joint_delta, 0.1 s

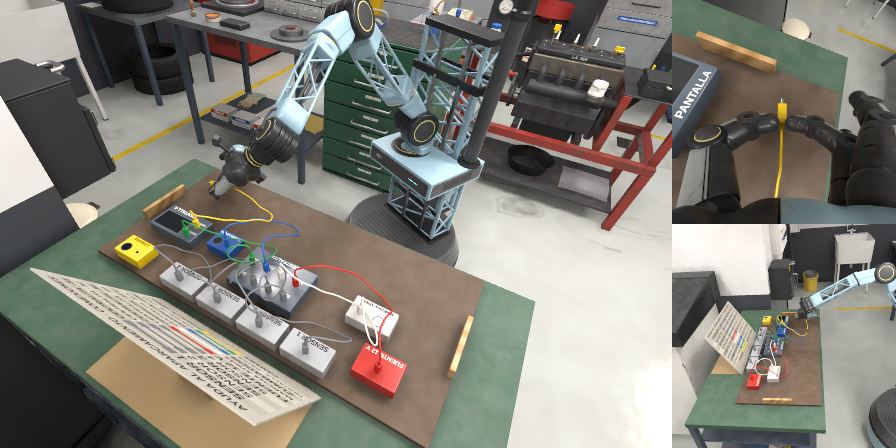R joints 13 37 42 89 -76 73 -170, 862 21 59, 41 -60 -68, -75 -65 12, 5, tips 0 -18 157, 30 94 177, 0 11 160, -30 94 177. Torso joints 240. Base. Camera 1082 889 704, -44 -58 -68, -83 56 5

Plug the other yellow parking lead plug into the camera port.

R508497507490515490506495t500505497i500500500m500491495r500501500 B500500500
